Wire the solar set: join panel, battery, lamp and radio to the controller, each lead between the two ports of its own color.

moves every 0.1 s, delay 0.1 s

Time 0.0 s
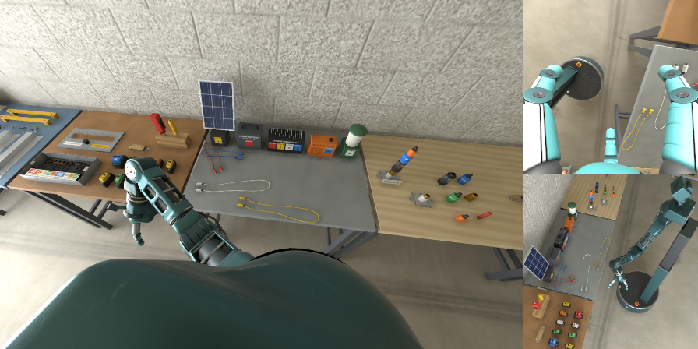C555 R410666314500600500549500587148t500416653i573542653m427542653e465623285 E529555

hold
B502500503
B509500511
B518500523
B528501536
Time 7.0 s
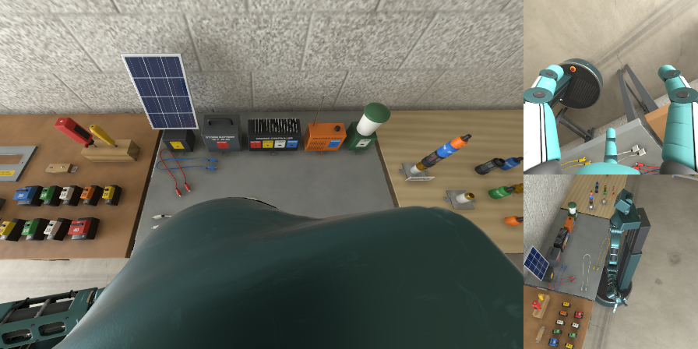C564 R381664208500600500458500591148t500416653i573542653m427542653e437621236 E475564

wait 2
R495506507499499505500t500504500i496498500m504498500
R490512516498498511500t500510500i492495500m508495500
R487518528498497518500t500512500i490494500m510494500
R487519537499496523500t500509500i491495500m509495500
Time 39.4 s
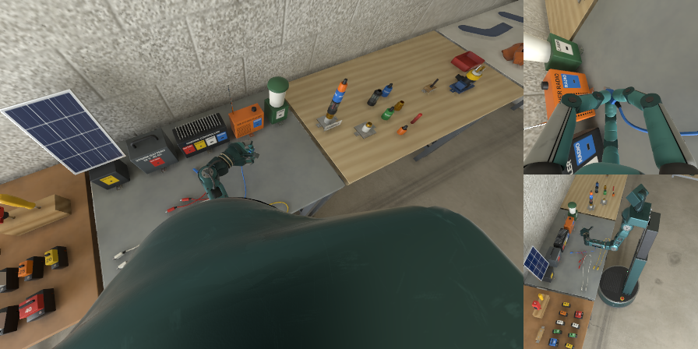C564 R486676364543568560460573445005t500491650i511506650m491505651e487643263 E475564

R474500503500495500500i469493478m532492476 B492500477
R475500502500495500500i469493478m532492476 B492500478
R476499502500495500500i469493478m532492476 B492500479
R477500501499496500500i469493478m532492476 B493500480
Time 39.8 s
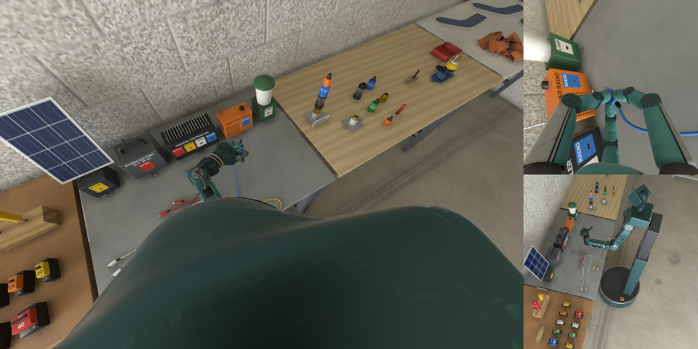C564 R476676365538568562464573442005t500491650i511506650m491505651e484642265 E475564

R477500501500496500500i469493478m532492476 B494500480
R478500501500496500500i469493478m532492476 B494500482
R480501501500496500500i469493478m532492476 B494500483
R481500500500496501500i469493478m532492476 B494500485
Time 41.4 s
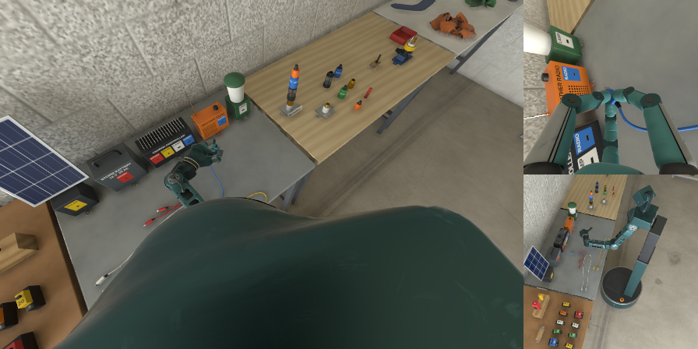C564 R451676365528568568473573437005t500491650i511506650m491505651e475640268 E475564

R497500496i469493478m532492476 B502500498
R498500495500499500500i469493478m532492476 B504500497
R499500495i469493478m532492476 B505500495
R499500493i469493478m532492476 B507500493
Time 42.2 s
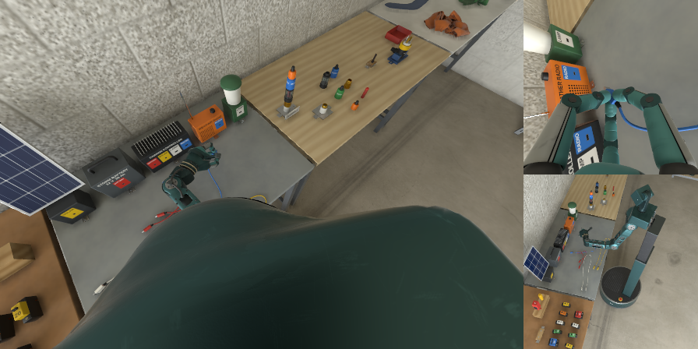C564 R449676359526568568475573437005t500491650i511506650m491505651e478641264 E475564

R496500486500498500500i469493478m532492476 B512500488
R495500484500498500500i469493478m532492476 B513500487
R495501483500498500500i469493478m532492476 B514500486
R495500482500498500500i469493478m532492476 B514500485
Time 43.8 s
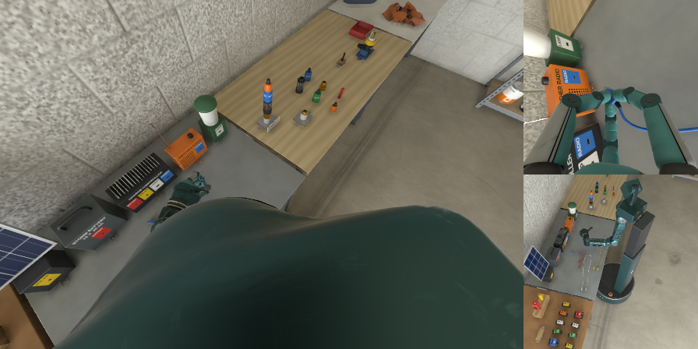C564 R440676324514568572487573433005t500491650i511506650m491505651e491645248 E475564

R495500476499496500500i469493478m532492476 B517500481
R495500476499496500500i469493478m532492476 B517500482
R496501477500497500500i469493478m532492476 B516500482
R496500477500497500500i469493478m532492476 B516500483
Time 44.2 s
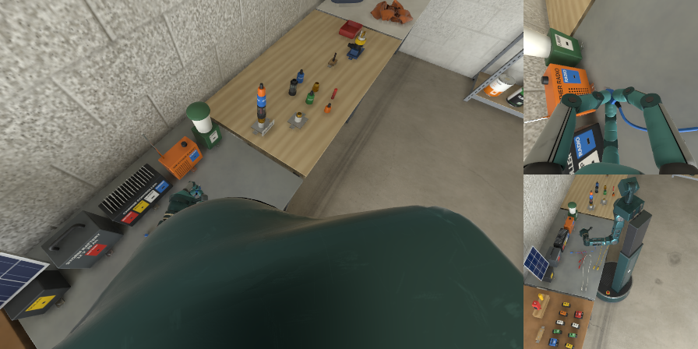C564 R438676314510568572490573433005t500491650i511506650m491505651e494645246 E475564

R496500479500496500500i469493478m532492476 B515500483
R496500480500496500500i469493478m532492476 B515500485
R497500480500497500500i469493478m532492476 B514500486
R497500481500497500500i469493478m532492476 B513500487
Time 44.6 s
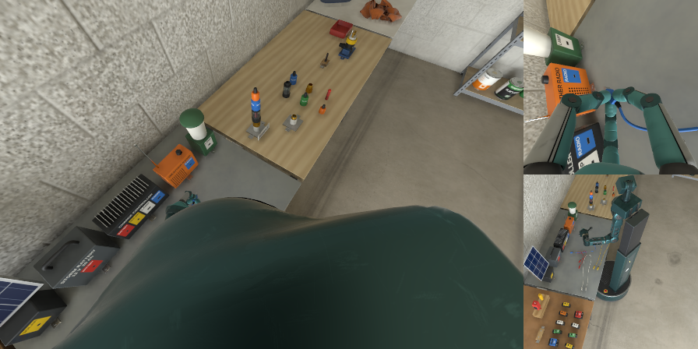C564 R436676307507568573493573432005t500491650i511506650m491505651e497645247 E475564

R497500483i469493478m532492476 B512500487
R498500484499498500500i469493478m532492476 B511500488
R498500485499497500500i469493478m532492476 B509500490
R498500487i469493478m532492476 B508500491
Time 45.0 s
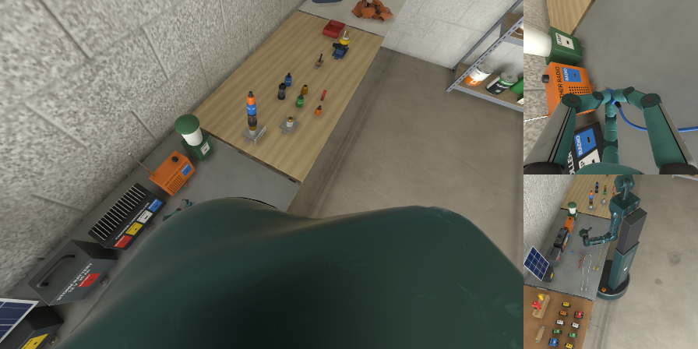C564 R435676300504568573496573432005t500491650i511506650m491505651e498645246 E475564

R498500488500498500500i469493478m532492476 B507500493
R498500490500498500500i469493478m532492476 B506500494
R498500492500498499500i469493478m532492476 B505500495
R499499494i469493478m532492476 B504500496
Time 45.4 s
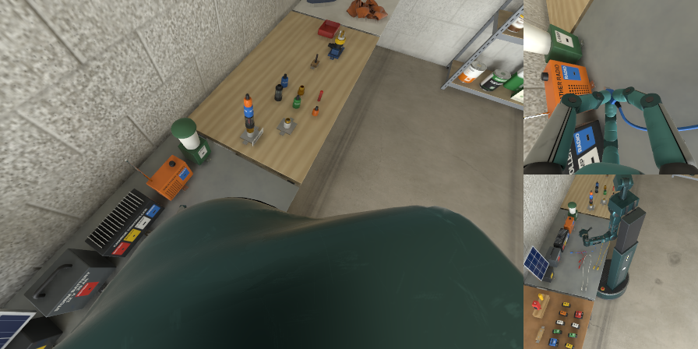C564 R434676295502568573498573432005t500491650i511506650m491505651e498645246 E475564

R499500495500499500500i469493478m532492476
R499500497i469493478m532492476
R499500497500499500500i469493478m532492476
Ri469493478m532492476
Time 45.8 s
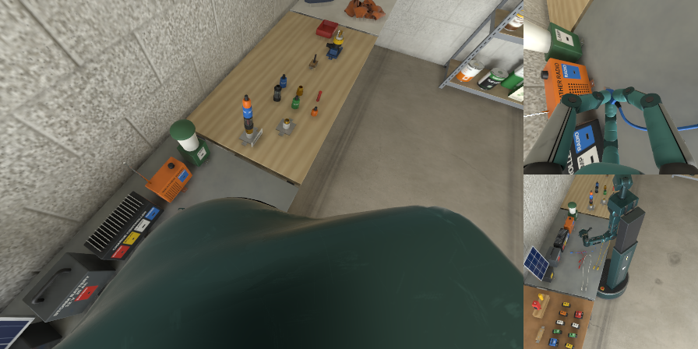C564 R434676293501568573499573432005t500491650i511506650m491505651e498645246 E475564

R499500499i469493478m532492476
Ri469493478m532492476
Ri469493478m532492476
Ri469493478m532492476
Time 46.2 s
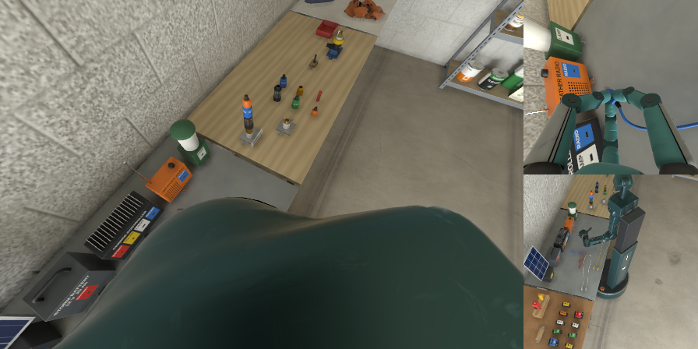C564 R433676293501568573500573432005t500491650i511506650m491505651e498645246 E475564

Ri469493478m532492476
Ri469493478m532492476
Ri469493478m532492476
Ri469493478m532492476
Ri469493478m532492476 E505500
Ri469493478m532492476 E525500
Ri469493478m532492476 E556500
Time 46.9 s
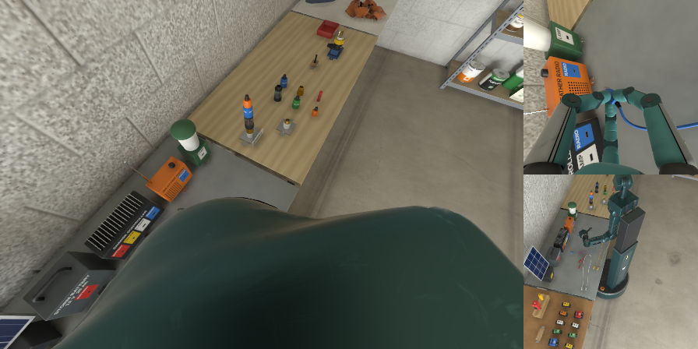C564 R435676294503568573498573432005t500491650i511506650m491505651e498645246 E476564

Ri469493478m532492476 E591500
Ri469493478m532492476 E622500
Ri469493478m532492476 E643500
Ri469493478m532492476 E652500
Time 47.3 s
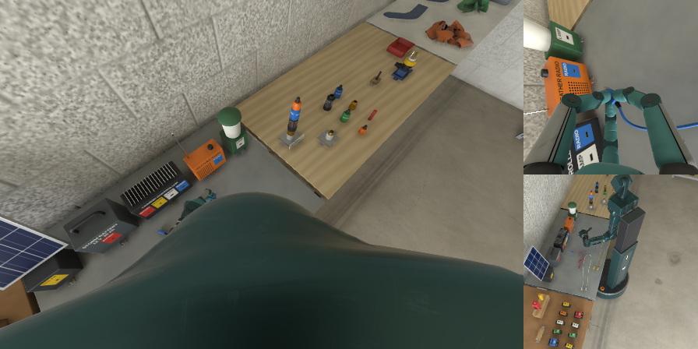C564 R466676317533568565470573439005t500491650i511506650m491505651e504645247 E501564

Ri469493478m532492476 E649500
Ri469493478m532492476 E633500
Ri469493479m532492477 E605500
Ri469493479m532492477 E569500
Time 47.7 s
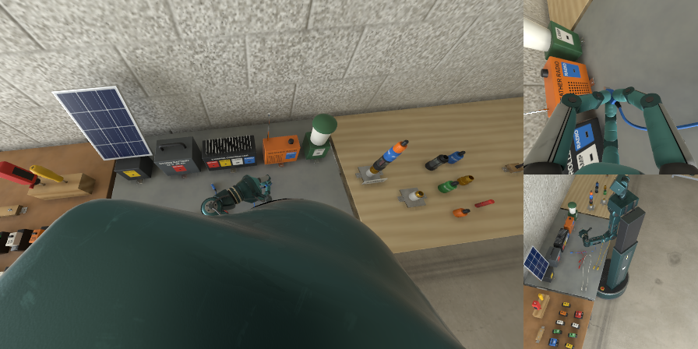C564 R520676322565568534440573468005t500491650i511506650m491505651e510645243 E537564

Ri469493478m532492476
Ri469493478m532492476
Ri469493478m532492476
Ri469493479m532492477
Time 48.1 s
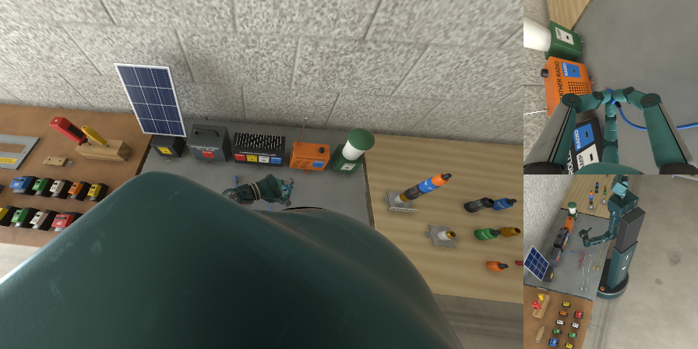C564 R527676320567568528437573473005t500491650i511506650m491505651e511645242 E541564

Ri469493479m532492477
Ri469493478m532492476
Ri469493478m532492476
R499500501498498498500i469493478m532492476
R498501503495495494500i469493479m532492477
R496501505492491490500i469493479m532492477
R495501507489489487500t500503499i469493478m532492476
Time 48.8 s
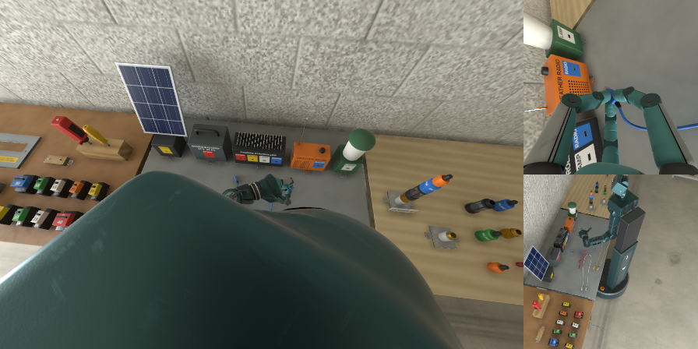C564 R527676322570565529445576465005t500491650i511506650m491505651e511645243 E541564

R495502508487486484500i469493478m532492476
R494502509485484482500i469493479m532492477
R493503509484483480500i469493479m532492477
R493503509484483480500i469493479m532492477
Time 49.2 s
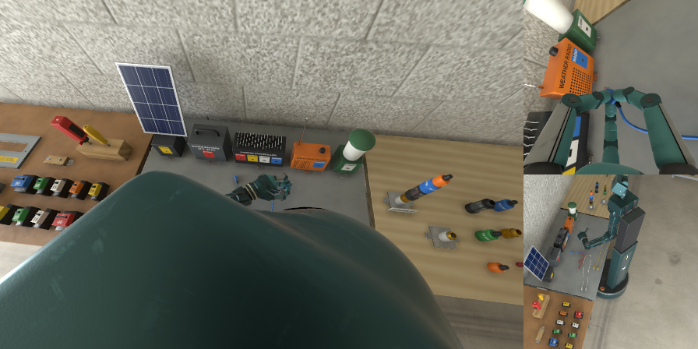C564 R525676325578554532470577443005t500491650i511506650m491505651e511645243 E541564

R493503508484483480500i469493479m532492477
R492503508484484480500i469493479m532492477
R492503509484484479500i469493479m532492477
R492504510485484479500i469493478m532492476
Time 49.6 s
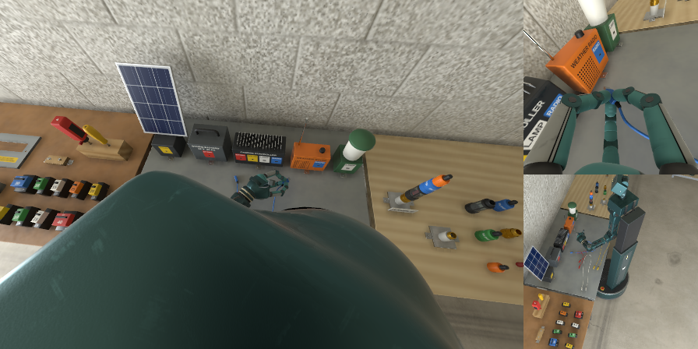C564 R522677329583538540506565424005t500491650i511506650m491505651e512645241 E541564

R492505511485483479500i469493479m532492477
R492505511485483480500i469493479m532492477
R492505509485484479500i469493479m532492477
R492505507485484479500i469493479m532492477
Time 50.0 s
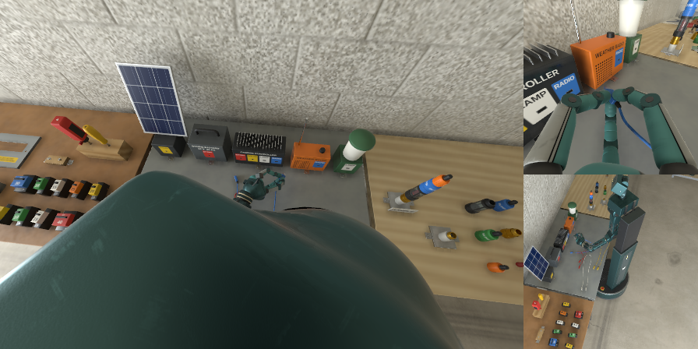C564 R518678333582523552541540418005t500491650i511506650m491505651e513645239 E541564

R492505506487485479500i469493479m532492477
R492504505489486481500i469493479m532492477
R493505505490488483500i469493479m532492477
R494506507492490486500i469493479m532492477
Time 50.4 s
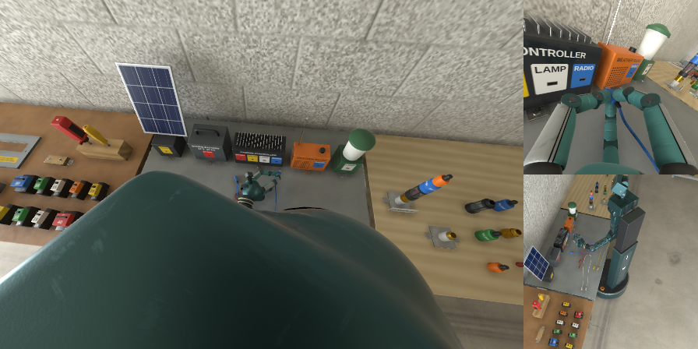C564 R515680336575511566565510424005t500491650i511506650m491505651e515645236 E541564

R496508509495492490500i469493479m532492477
R498507511497495494500i469493479m532492477
R500505509i469493479m532492477
R500502505499499500500i469493478m532492476
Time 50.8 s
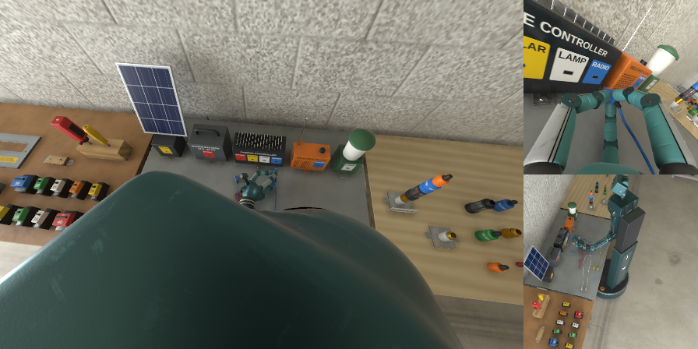C564 R513683340569506572572495431005t500491650i511506650m491505651e513645237 E541564

Ri469493478m532492476
Ri469493479m532492477
Ri469493479m532492477
R500500502i469493479m532492477
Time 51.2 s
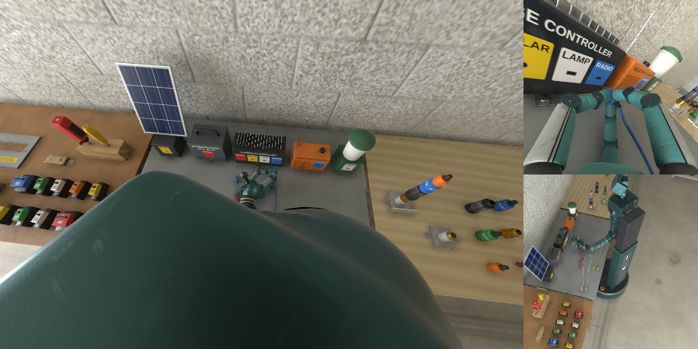C564 R513683341569506572572495431005t500491650i511506650m491505651e513645237 E541564

R500500506i469493479m532492477
R499500510i469493479m532492477
R500501511499500500500i469493479m532492477
R500501511i469493479m532492477
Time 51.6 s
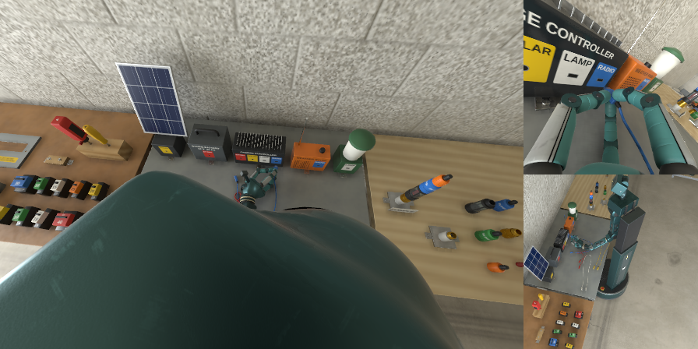C564 R513683343569506572572495431005t500491650i511506650m491505651e512645240 E541564

R500500510i469493479m532492477
R500500508i469493479m532492477
R501500506i469493479m532492477
R501500504i469493479m532492477
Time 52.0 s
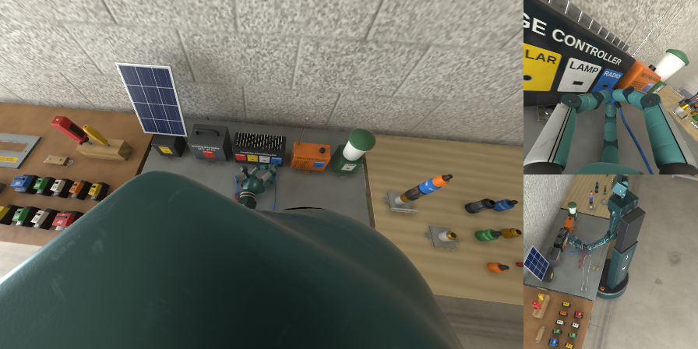C564 R513683347569507572572495431005t500491650i511506650m491505651e511645242 E541564

R500500503i469493479m532492477
R500500503i469493479m532492477
R502500502i469493479m532492477
R503500502i469493479m532492477
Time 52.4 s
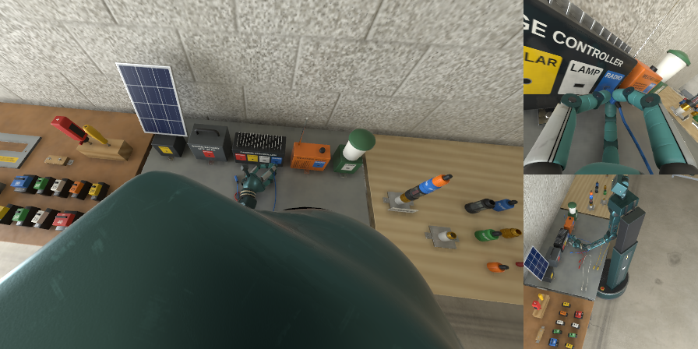C564 R514683348569507572572495431005t500491650i511506650m491505651e510645243 E541564

R503500502i469493479m532492477
R503499502i469493479m532492477
R504499502i469493478m532492476
Ri469493478m532492476
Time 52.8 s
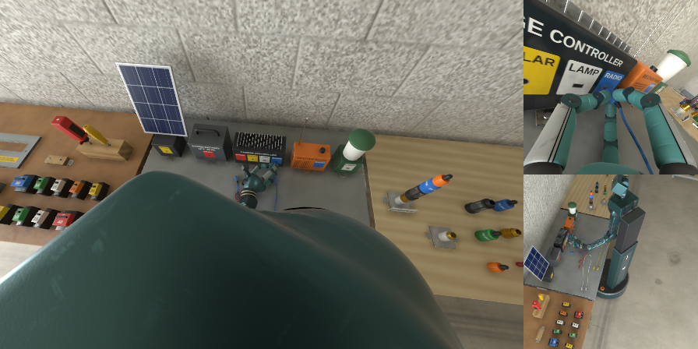C564 R514683348569507572573495432005t500491650i511506650m491505651e511645242 E541564

R504500503i469493478m532492476
Ri469493478m532492476
Ri469493479m532492477
Ri469493479m532492477
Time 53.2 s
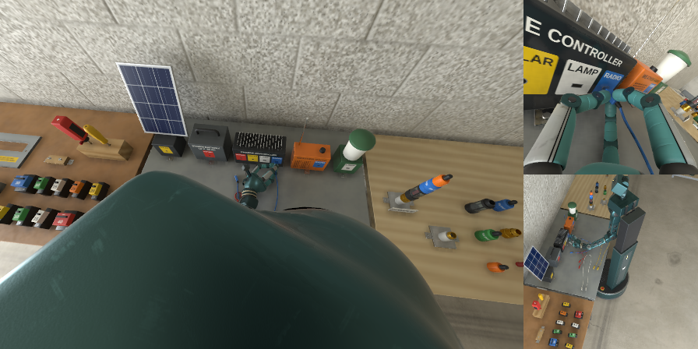C564 R515683349569507572573495432005t500491650i511506650m491505651e511645243 E541564

Ri469493479m532492477
Rt500504499i465490473m535489471
R503500503500498500500t500510495i460486464m540485462
R503500503500494500500t500511494i460486463m540485461
R503501503499492499500i461487466m539486464
R503501504499492497500t500510495i463488469m538487466
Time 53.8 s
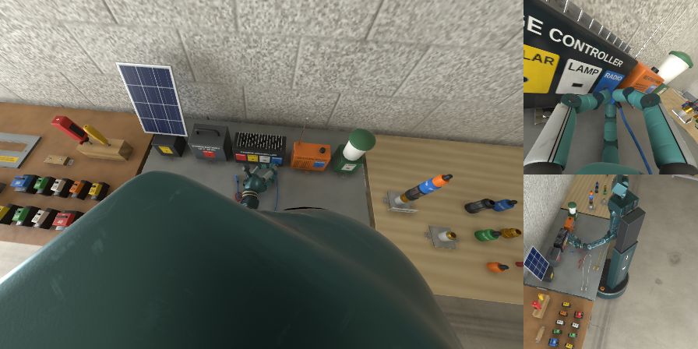C564 R515683349565507576576494436004t500492649i510506650m491505650e512645240 E541564

R502501505499495500500t500509496i462488469m538487466
R501501506500498506500i462488468m538487465
R501501507500499504500i462488468m539486464
R501501507499500496500i462488469m539487465
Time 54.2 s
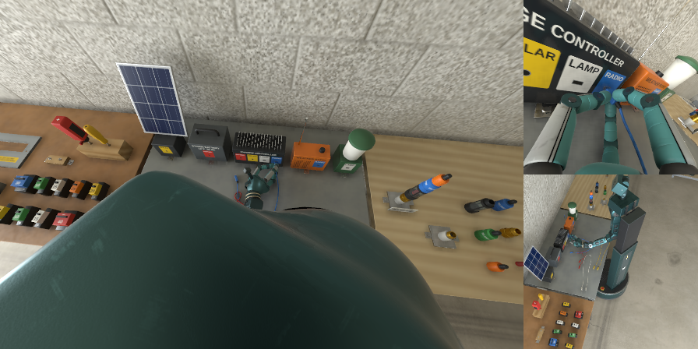C564 R515684349560508580580496440004t500492649i511506650m491505650e512645239 E541564

R501501507499500495500i462488469m539487465
R501501507500500500500i462488468m539487465
R501500507500500503500t500508496i462488468m539487465
Ri462489469m539487465
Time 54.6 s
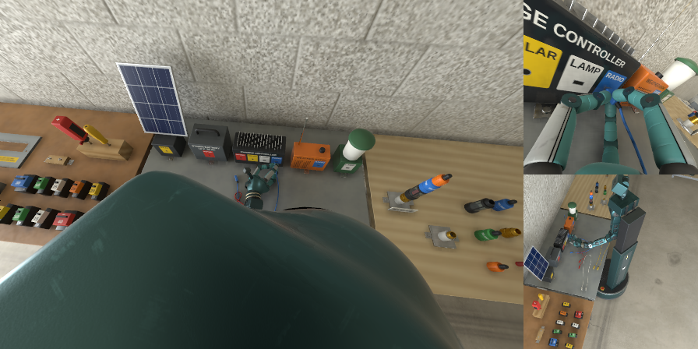C564 R515684350560506580580493440004t500492649i511506650m491505650e512645239 E541564

Ri462489468m539487465
Ri462489468m539487465
Rt500509495i458485460m542485458
R501501508t500516490i455481449m545481447
R501501509t500517490i454481448m545481446
R501501510i456483453m545481448
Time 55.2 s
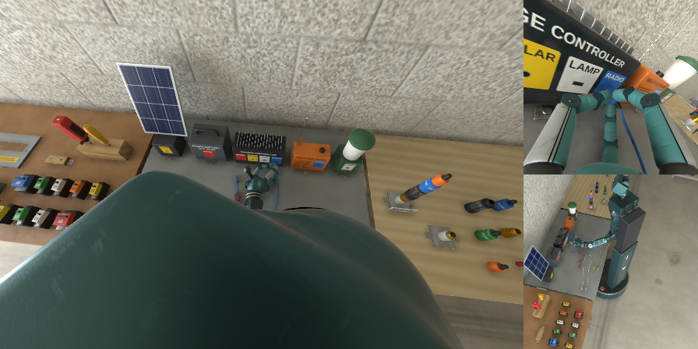C564 R515684350560507580580494440003t500492649i510506650m491505650e512645240 E541564

R502501512i456483455m544482451
R502501513t500529476i461477459m539477458
R502501513
hold
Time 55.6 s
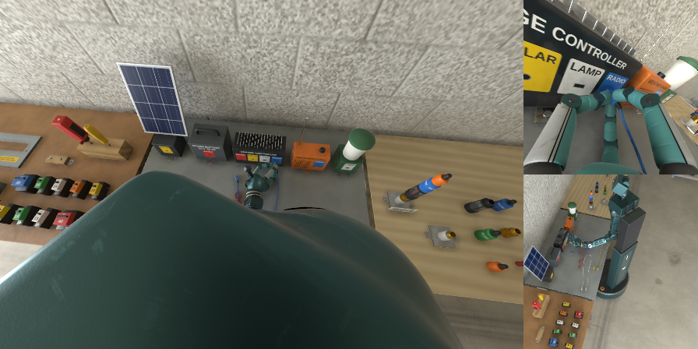C564 R515684351560507580580493440002t500495647i511506650m491505650e511645241 E541564

Rt500524480
R504501508
hold
hold
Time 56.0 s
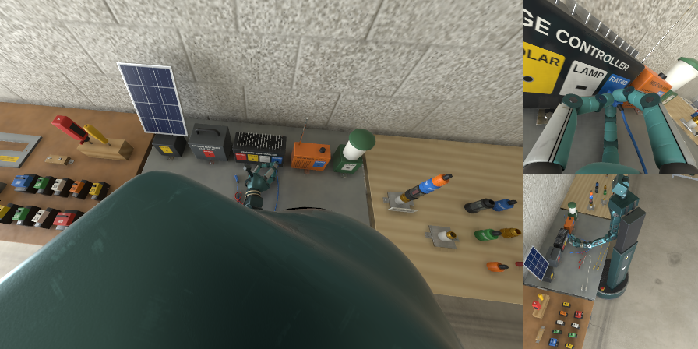C564 R515684352560507580580493440001t500497646i511506650m491505650e511645242 E541564

R503500505
R502500503
R502500501
R501500500
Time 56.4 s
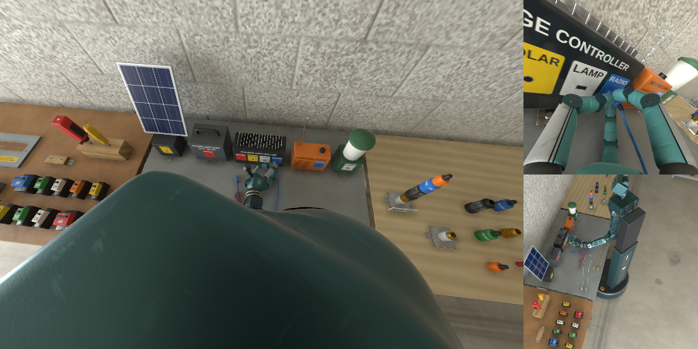C564 R514684351560507580580494440001t500497646i511506650m491505650e511645240 E541564

R501500499
hold
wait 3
Rt500512492i476486483m524486482
Rt500500501i499500500m501500500
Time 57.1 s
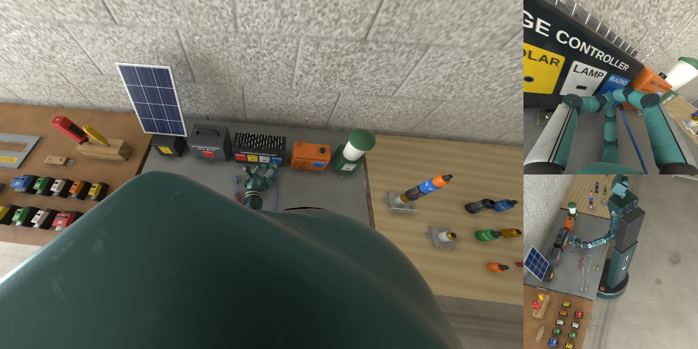C564 R514684350560507580580494441000t500497645i510506650m491505650e511645239 E541564

Rt500499500i501500500m499500500
Rt500499500i501500500
Rt500498499i501500499m499500499
Rt500498499i501501499m499501499
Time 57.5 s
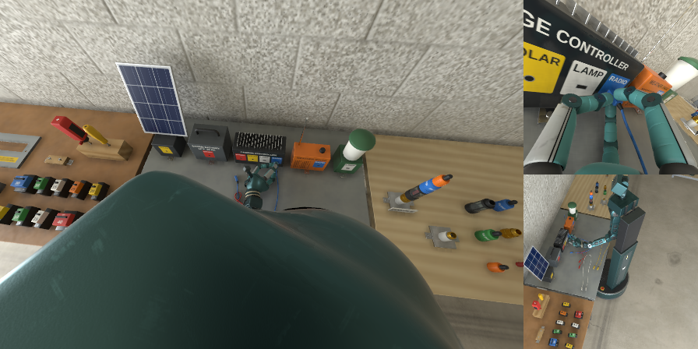C564 R514684350560508580580494440005t500495646i513507651m489507651e511645239 E541564

Rt500497500i502501500m498501500
Ri502501500m498501500
Rt500498500
Rt500499500i500500499
Rt500498501i500500501m498501500
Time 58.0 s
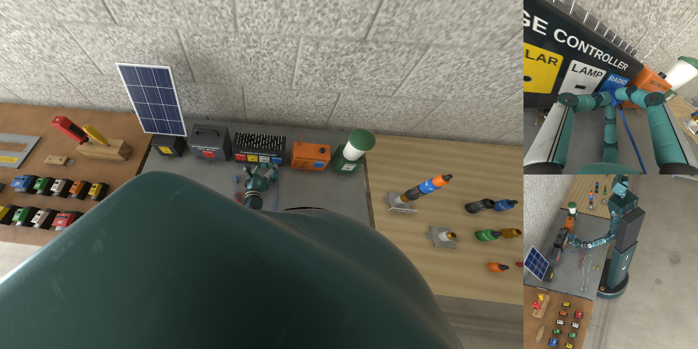C564 R514684350560508580580494440011t500491646i515508650m486508651e511645239 E541564

Rt500493504i502501501m497502501
R500499499t500491505i503502502
Rt500492504m497502501
R500498498t500495503m498501501
R500498498t500496502
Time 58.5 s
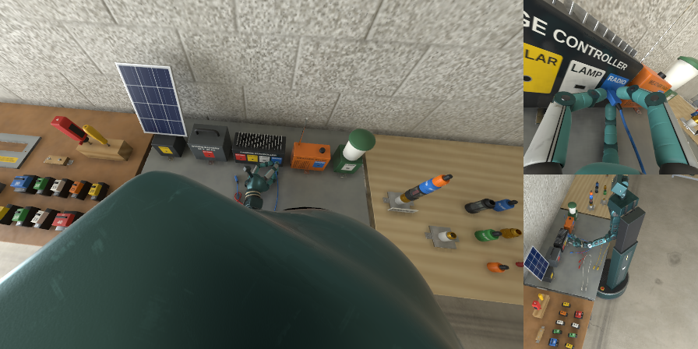C564 R514683350560508580580494440021t500483651i517510652m483510651e511645239 E541564

R498496495t500490502i506503501m494503501
R495495490t500485501i509505501m492505501
R491492486t500489500i507504500m493504500
R486489485t500497500
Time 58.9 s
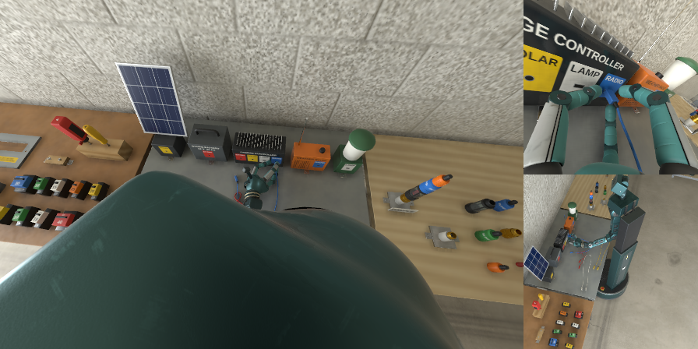C564 R512681346560508580580494440042t500468653i524514653m476514653e513645235 E541564

R484488488
R484490492t500502500
R488492497
R494496499
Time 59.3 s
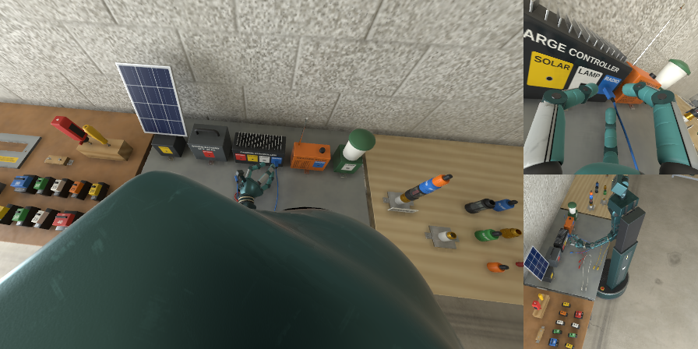C564 R507677343560508580580494440043t500470653i525515652m474515652e516644234 E541564

hold
hold
R491499501500498508500t500503499i497498499m503498499
R480497502500496516500t500513495i484491493m515491493
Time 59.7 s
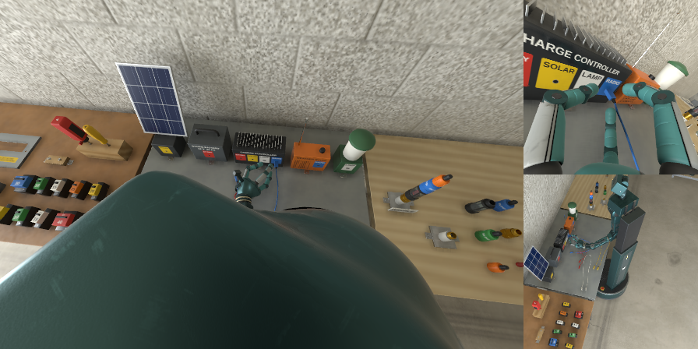C564 R506677342560508580580494440042t500470653i525515652m474515652e516644234 E541564

R468495504500494524500t500504499i496498499m504498499
R461495504499493530500t500512496i486492494m514492494
R453493505497492536500t500494503i507504504m493504504
R448490504496492540500
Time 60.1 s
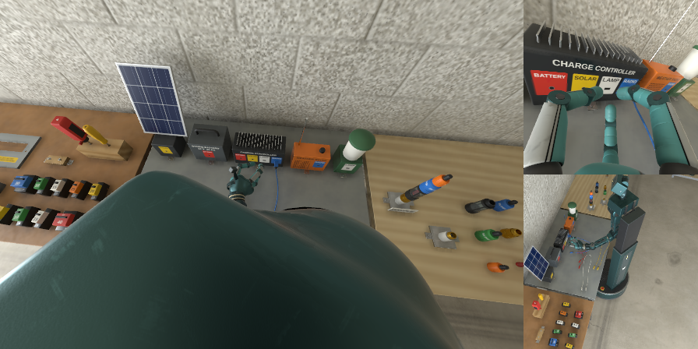C564 R492676344546529584582524447017t500481649i513508648m486508648e516644235 E541564

R445488504495492541500t500492503
R444488503494493541500
R444487503492494540500i502501500
R443485503491494540500
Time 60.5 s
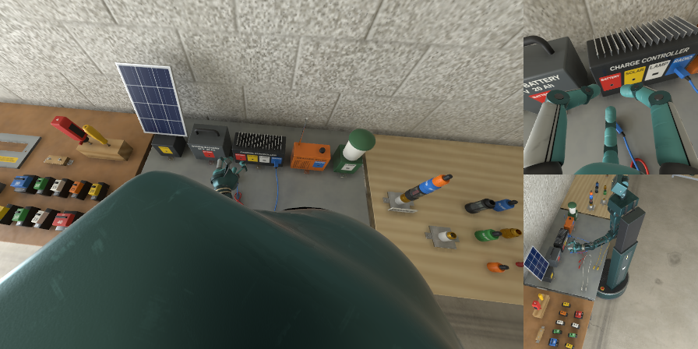C564 R468672345513553584561562451037t500473653i523513653m477513652e514645240 E541564

R444485502490494540500
R445484501490494539500
R447483501489495537500
R449483501488495535500
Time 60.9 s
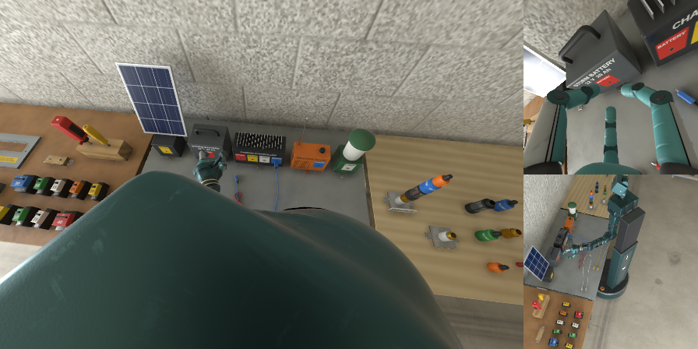C564 R444666346474561575525579444038t500473653i524514652m477514653e508645246 E541564

R455484501489496530500
R462487500490496525500
R472490500492497519500
R479492500494497514500
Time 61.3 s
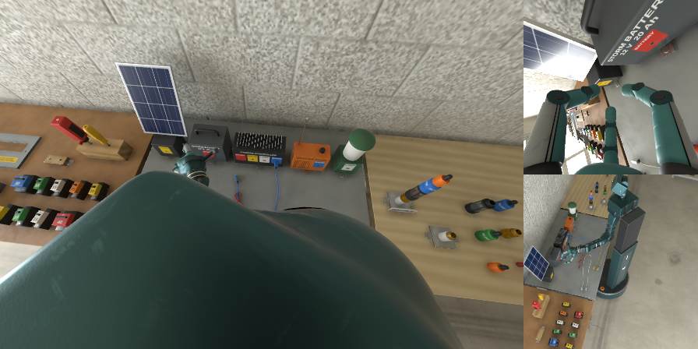C564 R426659346446555563497574433038t500473653i524514652m477514653e503645251 E541564

R489495500497499508500
hold
hold
hold
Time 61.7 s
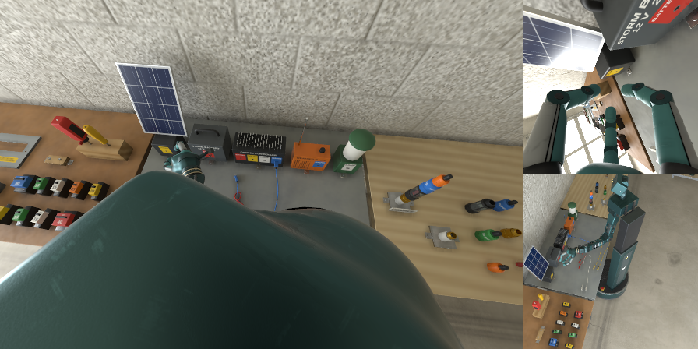C564 R421658346439552560490571430038t500473653i524514652m477514653e502644252 E541564

hold
B499500501
B490500511
B475499528
R498500498 B460498547
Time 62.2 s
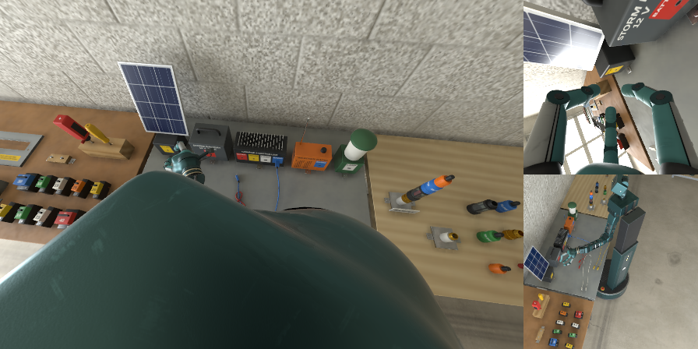C564 R421658345439552560490570430038t500473653i524514652m477514653e500644250 E541564

R494499495 B452498557
B451498555
R499499498 B460498545
B476499528
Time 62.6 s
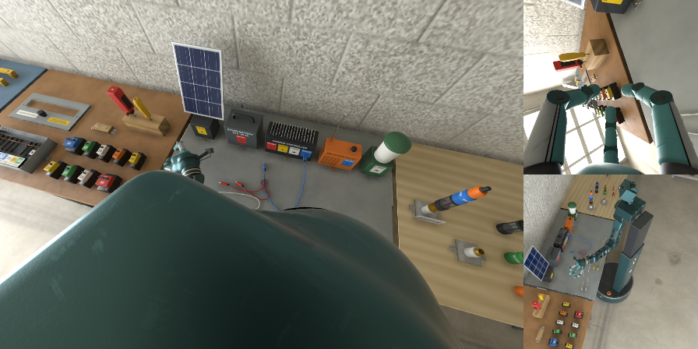C564 R422658346440552561491571430038t500473653i524514652m476514653e503644254 E541564

hold
R506501505
hold
hold
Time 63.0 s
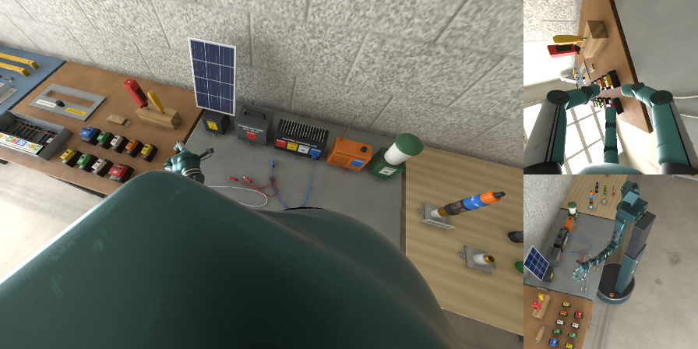C564 R421658345440552560490570430038t500473653i524514652m476514653e501644251 E541564

hold
hold
hold
hold
